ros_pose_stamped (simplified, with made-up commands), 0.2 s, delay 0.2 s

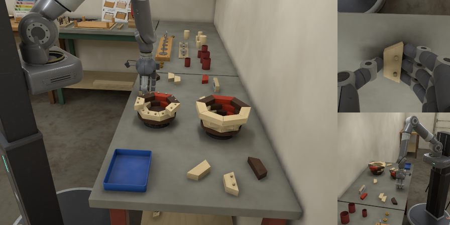R 505 -15 31, 0 0 -100, 73 69 0, 32, tips 0 -31 176, 30 25 178, 0 24 178, -30 25 178. Base. Camera -254 -986 610, 60 63 -49, 74 -67 3
pose: {position: {x: 0.5050, y: -0.0146, z: 0.0309}, orientation: {x: -0.397, y: -0.918, z: -0.001, w: 0.002}}
gripper: {position: 0.0321}
thumb: {thumb_x: 0.0000, thumb_y: -0.0312, thumb_z: 0.1760}
index: {index_x: 0.0303, index_y: 0.0250, index_z: 0.1783}
middle: {middle_x: 0.0000, middle_y: 0.0241, middle_z: 0.1782}
ring: {ring_x: -0.0303, ring_y: 0.0248, ring_z: 0.1780}
base: {forward: 0.0000, left: 0.0000, turn_left: 0.000}

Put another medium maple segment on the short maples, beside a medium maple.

pose: {position: {x: 0.4915, y: -0.0377, z: 0.0753}, orientation: {x: -0.507, y: -0.862, z: -0.001, w: 0.001}}
gripper: {position: 0.0136}
thumb: {thumb_x: 0.0000, thumb_y: -0.0050, thumb_z: 0.1658}
index: {index_x: 0.0303, index_y: 0.0110, index_z: 0.1732}
middle: {middle_x: 0.0000, middle_y: 0.0115, middle_z: 0.1735}
ring: {ring_x: -0.0303, ring_y: 0.0099, ring_z: 0.1732}
